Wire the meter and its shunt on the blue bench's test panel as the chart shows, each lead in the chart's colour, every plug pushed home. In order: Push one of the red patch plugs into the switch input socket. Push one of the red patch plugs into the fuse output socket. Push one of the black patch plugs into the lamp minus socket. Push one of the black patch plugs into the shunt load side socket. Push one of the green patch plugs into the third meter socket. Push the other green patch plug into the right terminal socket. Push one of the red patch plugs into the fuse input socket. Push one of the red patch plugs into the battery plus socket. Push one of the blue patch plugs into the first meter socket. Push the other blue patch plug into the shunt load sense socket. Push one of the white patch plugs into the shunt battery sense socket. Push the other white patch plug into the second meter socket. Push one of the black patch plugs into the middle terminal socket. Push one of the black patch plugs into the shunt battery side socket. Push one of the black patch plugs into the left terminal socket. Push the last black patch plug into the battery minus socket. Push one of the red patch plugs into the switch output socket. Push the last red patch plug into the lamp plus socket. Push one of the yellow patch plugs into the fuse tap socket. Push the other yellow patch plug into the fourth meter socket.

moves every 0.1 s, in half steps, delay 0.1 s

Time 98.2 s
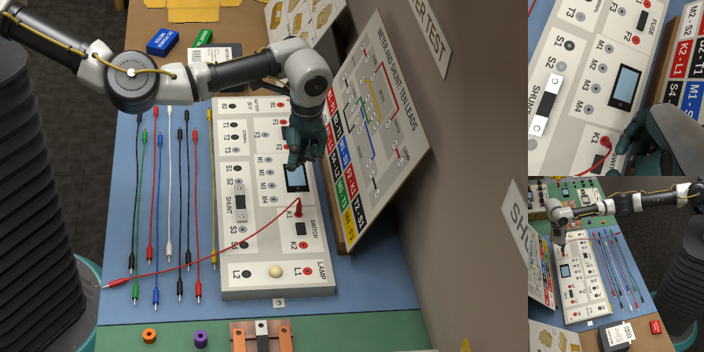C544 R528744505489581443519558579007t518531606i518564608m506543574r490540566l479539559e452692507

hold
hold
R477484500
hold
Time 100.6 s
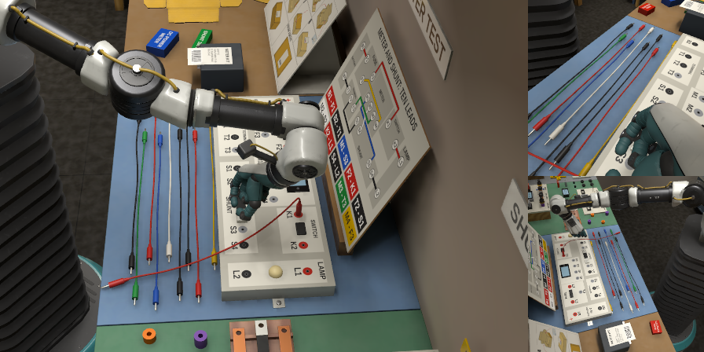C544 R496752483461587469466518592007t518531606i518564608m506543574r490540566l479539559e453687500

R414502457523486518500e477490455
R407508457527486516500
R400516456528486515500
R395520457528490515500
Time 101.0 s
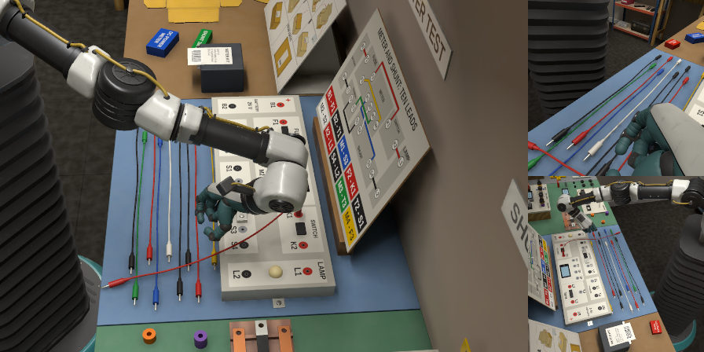C544 R481755473453586479456498590007t518531606i518564608m506543574r490540566l479539559e449685491

R401532465523492514500
R406552481517494513500
R421564502508494509500
R438568517500494504500
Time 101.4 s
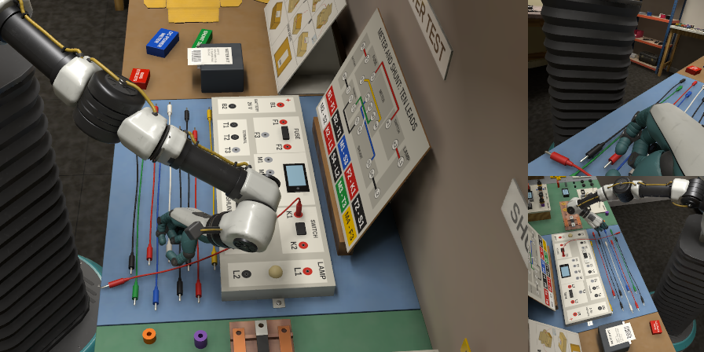C544 R463764467447584489452481585007t518531606i518564608m506543574r490540566l479539559e444687484

R461556524496494500500
R474540523
R487520517499498498500
R492504510
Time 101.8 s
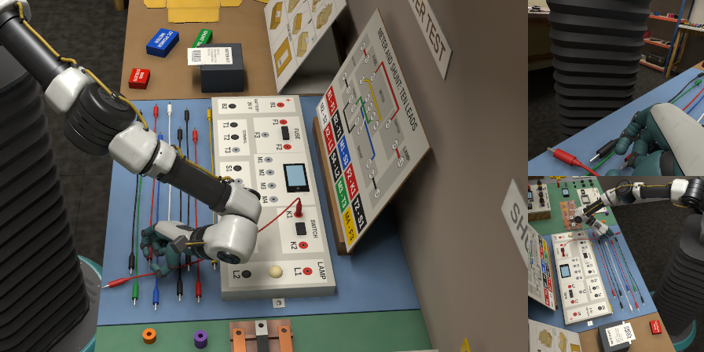C544 R456775470446583486449481584007t518531606i518564608m506543574r490540566l479539559e439692482

hold
hold
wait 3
R497492507
R498492508
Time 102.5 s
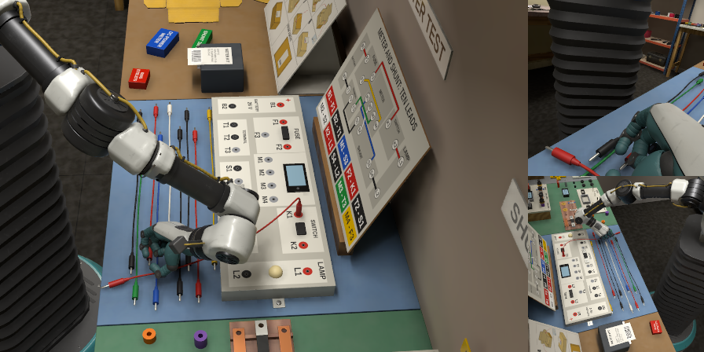C544 R456775470446583486449481584007t518531606i518564608m506543574r490540566l479539559e439692481

hold
hold
hold
R501480490
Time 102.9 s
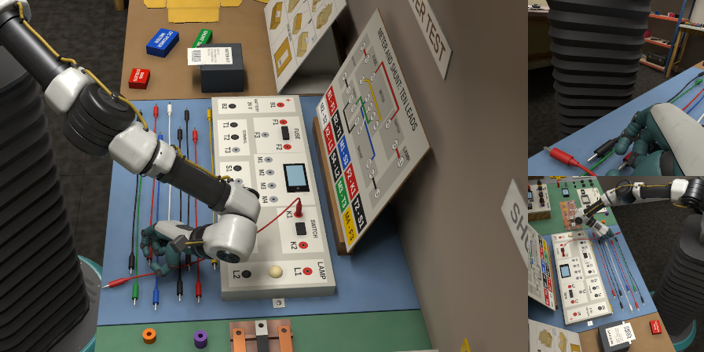C544 R456775471446583486449481584007t518531606i518564608m506543574r490540566l479539559e439692482

R505464474499498498500
R508450460501496497500
R506448456
R502454466502498499500
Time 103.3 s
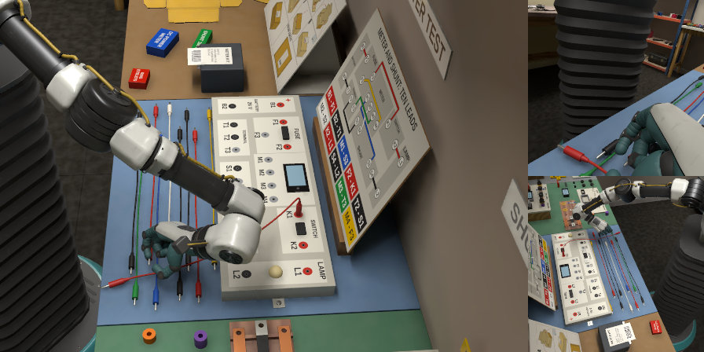C544 R458769464448584485447482583007t518531606i518564608m506543574r490540566l479539559e440690482

R498464478500498500500
R497478492
hold
hold
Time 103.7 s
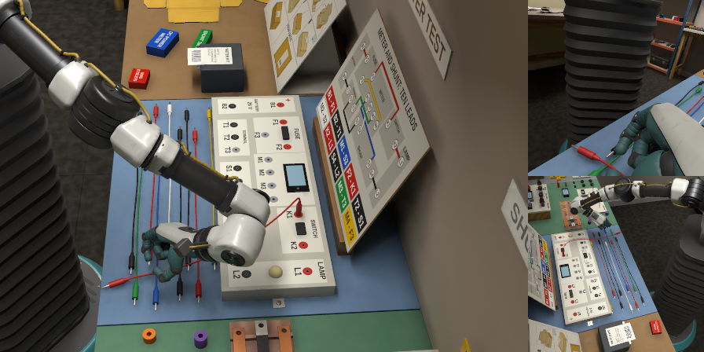C544 R459764459448584485447481582007t518531606i518564608m506543574r490540566l479539559e442689483

hold
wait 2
R491494508
hold
hold
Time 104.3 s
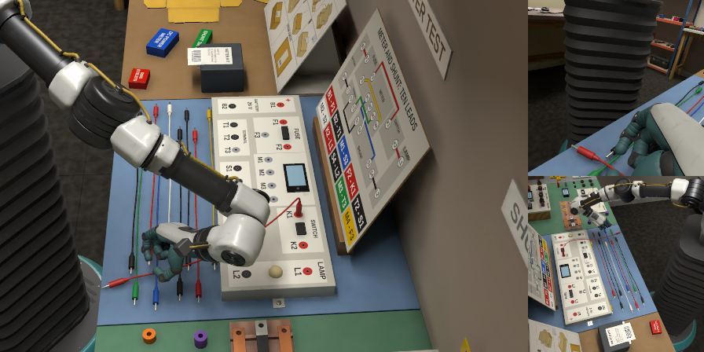C544 R459765460448584485447481582007t518531606i518564608m506543574r490540566l479539559e442689483

hold
B499501500
B494506500
B485516500
B476526500
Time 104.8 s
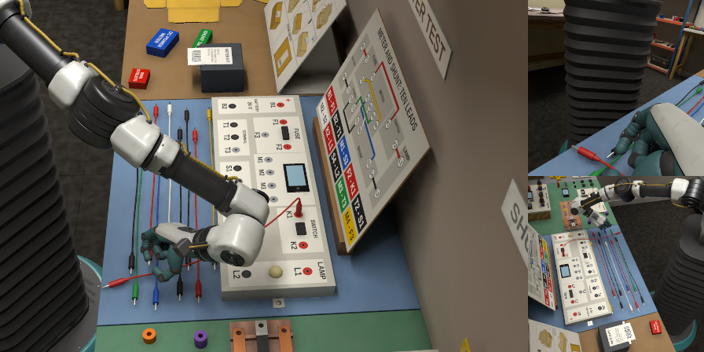C544 R458765460448584485447481582007t518531606i518564608m506543574r490540566l479539559e440688482

R479486504 B470531500
B471530500
R485488507 B476525500
B485516500
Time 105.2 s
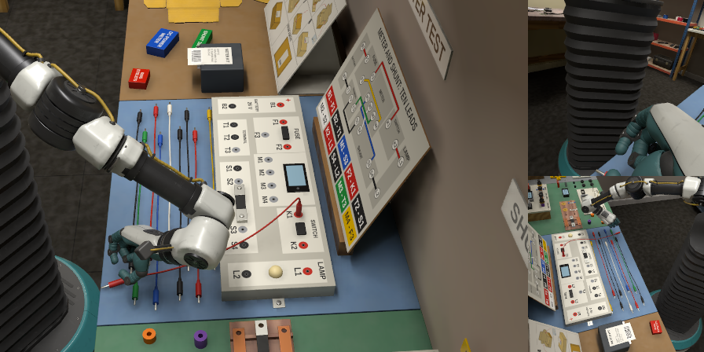C544 R441764457448584485446482582007t518531606i518564608m506543574r490540566l479539559e424687479

R509500511
hold
R508502505
hold
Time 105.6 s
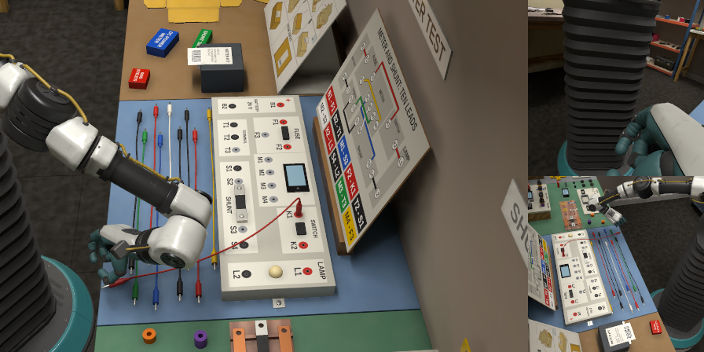C544 R435764457448584485447481582007t518531606i518564608m506543574r490540566l479539559e418688479

hold
R484488501
hold
hold
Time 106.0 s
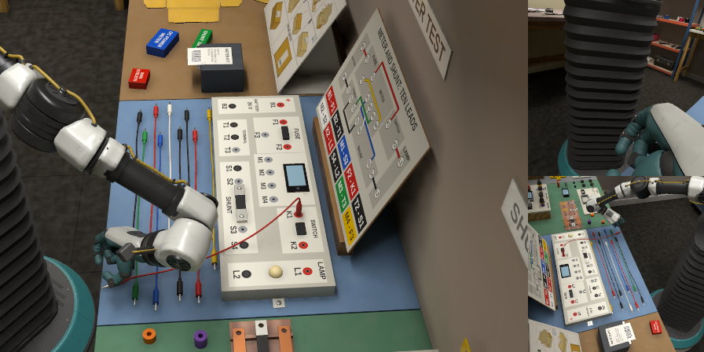C544 R436764456448584485447481582007t518531606i518564608m506543574r490540566l479539559e419687479

hold
hold
hold
R500502512499504494500
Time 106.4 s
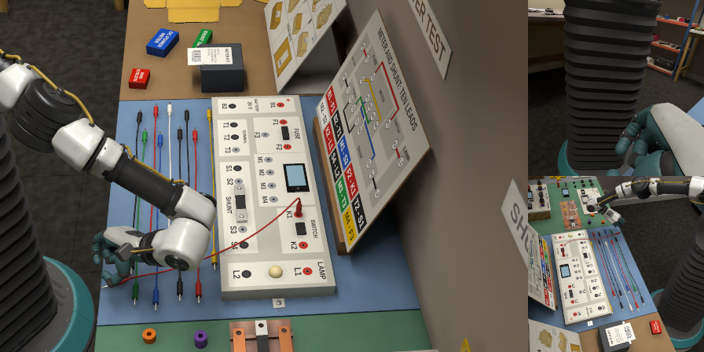C544 R436764456448584485447481582007t518531606i518564608m506543574r490540566l479539559e419688479

R510510520495508489500
R522520528494514483500
R531526535492518479500
R534528535493520478500
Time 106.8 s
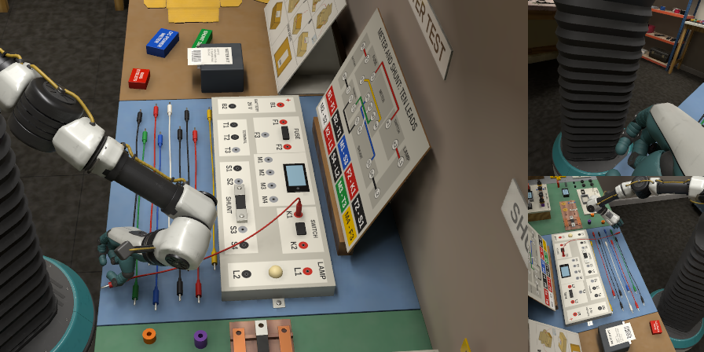C544 R439767459452587486450487585007t518531606i518564608m506543574r490540566l479539559e419687479

R529524531493518481500
R519518523496512486500
R511510517496508490500
R505502511499504494500
